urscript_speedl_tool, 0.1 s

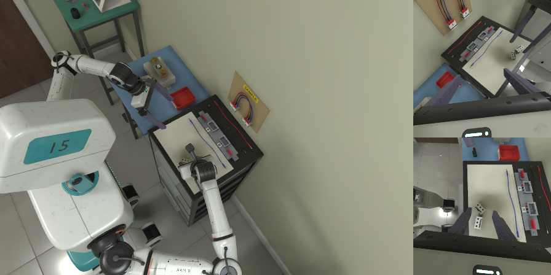R 18 1058 383, -19 88 44, 92 0 39, 62. L -86 988 575, 57 82 -9, -16 0 -99, 128. Base. Camera 1128, 8 90 42, 100 -8 0

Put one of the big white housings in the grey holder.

speedl(in_tool([0.015, -0.021, 0.001, -0.39, 0.12, 0.58]), a=5) # right
rq_move(132) # right
speedl(in_tool([0.000, 0.000, 0.000, 0.00, 0.00, 0.00]), a=5) # left
rq_move(0) # left
set_base([0.000, 0.000, 0.00])
